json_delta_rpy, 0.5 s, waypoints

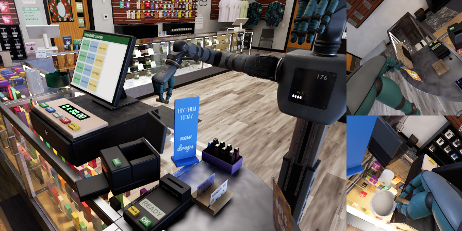R 346 -465 178, 0 0 -100, 100 0 0, 3, tips 16 33 124, 16 59 125, 7 44 65, -10 42 58, -22 41 52. L 323 -4 462, 0 0 -100, -100 0 0, 96, tips 15 12 123, 21 -106 124, 4 -106 125, -13 -107 122, -28 -104 102. Camera 979 170 517, -67 -62 -42, -68 73 2

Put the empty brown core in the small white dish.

{"right": {"position": {"x": -0.8, "y": -0.7, "z": -108.7}, "rotation": {"roll": 0.2, "pitch": -0.1, "yaw": -0.2}, "grip": 0.00, "thumb": {"thumb_x": 0.3, "thumb_y": 4.8, "thumb_z": -1.1}, "index": {"index_x": 0.7, "index_y": -4.8, "index_z": -1.1}, "middle": {"middle_x": 0.0, "middle_y": 0.0, "middle_z": 1.9}, "ring": {"ring_x": 0.0, "ring_y": -1.0, "ring_z": 2.0}, "little": {"little_x": 0.9, "little_y": -0.8, "little_z": 1.8}}, "left": {"position": {"x": 1.1, "y": -0.1, "z": -0.4}, "rotation": {"roll": 0.0, "pitch": 0.1, "yaw": 0.0}}}
